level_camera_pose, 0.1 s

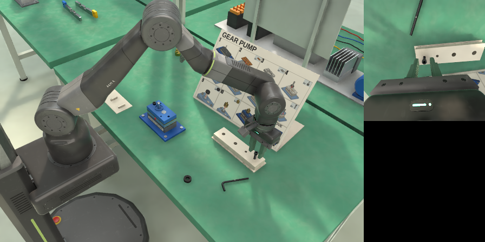R 257 816 696, 0 100 0, -63 0 77, 28. Base. Camera 879, 1 70 72, 100 -1 0
R564704424500600500437500577028 B500500500

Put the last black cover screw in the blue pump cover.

R564704424500600500437500577000
